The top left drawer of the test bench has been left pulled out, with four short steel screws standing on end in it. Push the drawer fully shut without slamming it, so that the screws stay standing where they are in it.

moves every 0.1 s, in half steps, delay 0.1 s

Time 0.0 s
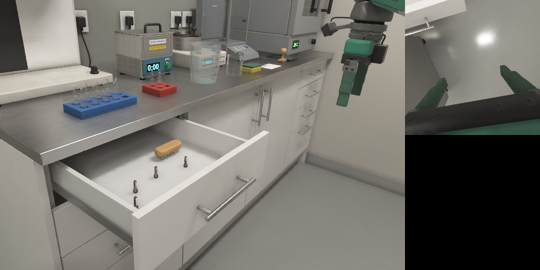C525 R584547413500600500562500579110e585494326

hold
B505500500
B516500500
B532501500
B546501500
B556500500
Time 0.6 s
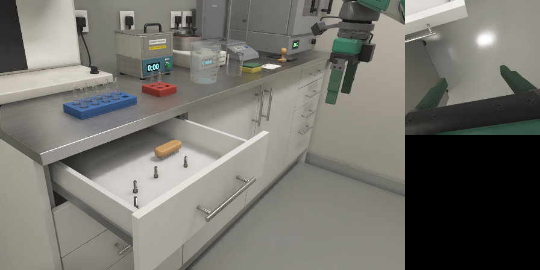C525 R573547421500600500562500579110e575494333

B559500500
B555501500
B548501500
B536501500
B520500500
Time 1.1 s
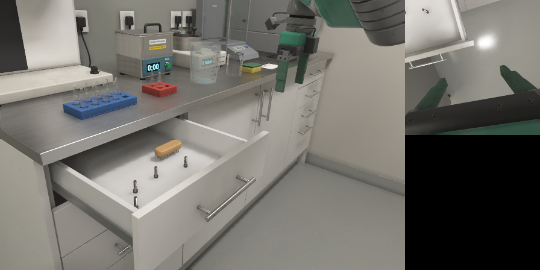C525 R552547437500600500562500579110e554494350

hold
hold
hold
hold
hold
